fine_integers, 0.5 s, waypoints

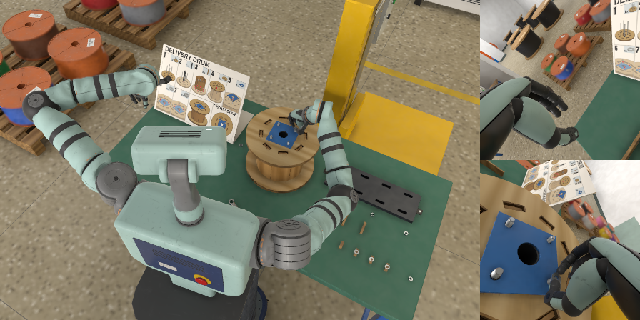R 579 -133 203, 0 0 -100, 64 77 0, 5, tips 14 26 91, 15 50 92, 5 37 58. L 398 377 348, 0 0 -100, -41 -91 0, 27, tips 13 -20 104, 18 -59 105, 3 -59 105. Base. Camera -332 -259 1289, 54 21 -82, 34 -94 -1
57922,-13298,20343,10735,29503,-37,450,1448,2595,9059,1510,4954,9180,523,3657,5751,39806,37655,34821,30714,-6562,53,2651,1263,-1999,10396,1783,-5891,10513,334,-5930,10513,0,0,0

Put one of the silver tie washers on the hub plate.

57849,-13335,19630,10736,29506,-39,110,1459,2749,8977,1507,4701,9064,514,3660,5797,39817,37671,34812,30713,-6561,51,2657,1270,-1993,10397,1781,-5893,10511,337,-5879,10508,-5,-6,-1
